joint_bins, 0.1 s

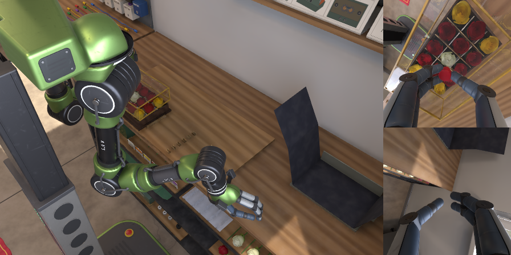R joints 58 -16 138 0 -110 0, 281 -536 247, 42 -66 -62, 33 -52 79, 13, tips 0 -15 146, 12 14 146, -12 14 147. L joints 14 -4 119 -13 -81 -160, 457 337 169, -5 -4 -100, 80 59 -7, 11, tips 0 14 143, 12 -16 146, -12 -14 145. Torso joints 780. Base. Camera -203 -835 1164, 46 53 -71, 74 -68 -3

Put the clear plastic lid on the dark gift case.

128 128 128 128 128 128 25 128 128 128 128 128 128 128 128 128 128 129 126 130 129 124 0 128 128 128 128 128 128 128 128 128 128 128 128 128
